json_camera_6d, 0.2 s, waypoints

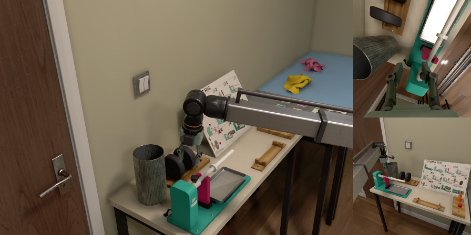R 44 149 1289, -7 85 52, 96 20 -20, 46. Camera 915, -5 -89 -45
{"arm": {"position": [0.044, 0.149, 1.289], "rotation": [0.277, -0.482, 0.831, 0.959, 0.198, -0.204], "gripper": 0.046}}

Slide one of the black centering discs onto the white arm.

{"arm": {"position": [0.033, 0.140, 1.335], "rotation": [-0.102, -0.580, 0.808, 0.983, 0.067, 0.172], "gripper": 0.046}}
